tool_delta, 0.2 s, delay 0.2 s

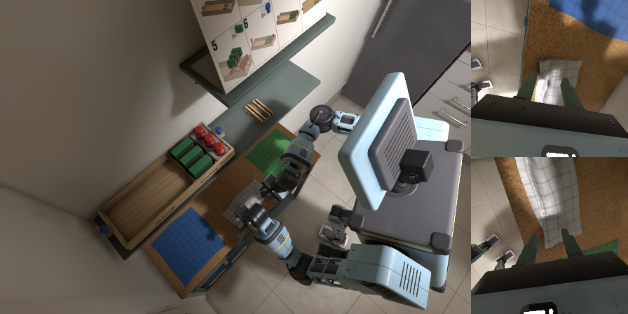R 95 1203 400, -34 94 5, -67 -28 69, 47. L -18 1205 274, -27 96 13, -69 -28 67, 47. Base. Camera 1978, -4 90 44, 100 4 0

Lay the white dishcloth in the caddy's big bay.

R497496519509500501495 L497494519509500502497 B500500500
